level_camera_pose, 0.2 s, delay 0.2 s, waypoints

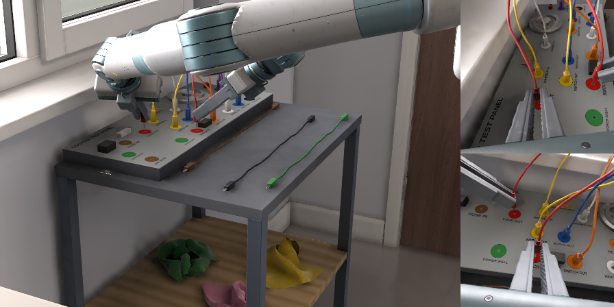R -58 538 1631, -68 66 33, 43 0 90, 11. L -189 535 1612, 10 65 75, 99 0 -13, 11. Base. Camera 1394, 0 36 93, 100 -1 0
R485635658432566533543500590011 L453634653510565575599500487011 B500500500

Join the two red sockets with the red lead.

R486635657432566533543500590000 L453635653510566575599500487000 B500501500
